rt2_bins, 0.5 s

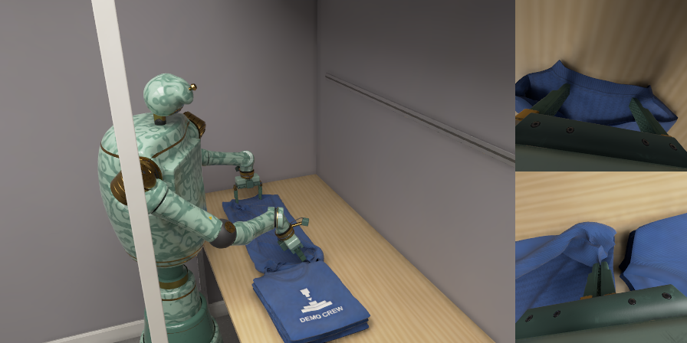R 474 140 40, 43 18 -88, 48 -87 6, 3. L 157 631 15, 0 -1 -100, 87 50 0, 107. Base. Camera 653 -1358 1072, -20 89 -41, 98 20 -4

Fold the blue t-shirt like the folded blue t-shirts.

0 127 128 129 128 128 128 244 123 137 128 128 128 128 6 128 128 128
